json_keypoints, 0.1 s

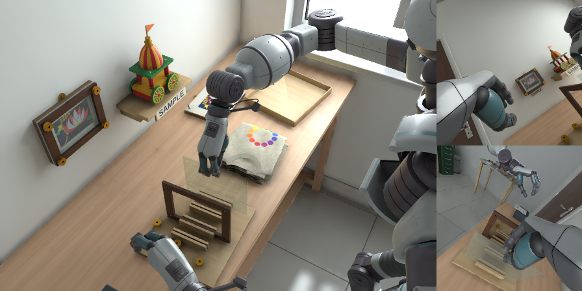R 577 120 178, 0 0 -100, -8 100 0, 0, tips 22 50 153, 35 67 154, 8 66 155. L 534 472 247, 75 -15 -64, -63 13 -77, 24, tips 21 -35 153, 30 -80 155, 6 -80 155. Base. Camera 115 820 1112, 38 -60 -71, -85 -53 -1
{"right": {"points": [576.9, 120.1, 297.9, 577.7, 109.9, 177.9, 576.0, 129.8, 177.9], "thumb": [22.4, 49.5, 153.0], "index": [34.7, 66.6, 154.1], "middle": [8.2, 66.3, 154.8]}, "left": {"points": [443.4, 490.4, 324.2, 519.6, 474.7, 230.2, 547.5, 468.9, 264.4], "thumb": [21.4, -35.3, 153.3], "index": [30.2, -79.9, 154.5], "middle": [6.2, -80.4, 154.7]}, "base": [0.0, 0.0, 0.000]}

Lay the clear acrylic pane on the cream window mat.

{"right": {"points": [577.0, 120.3, 300.9, 577.7, 109.9, 180.9, 576.0, 129.8, 180.9], "thumb": [26.4, 84.3, 136.4], "index": [30.5, 51.8, 147.7], "middle": [7.0, 48.3, 144.7]}, "left": {"points": [443.4, 490.3, 324.2, 519.7, 474.7, 230.3, 547.5, 468.9, 264.3], "thumb": [21.3, -34.9, 153.3], "middle": [6.2, -80.5, 154.8]}}
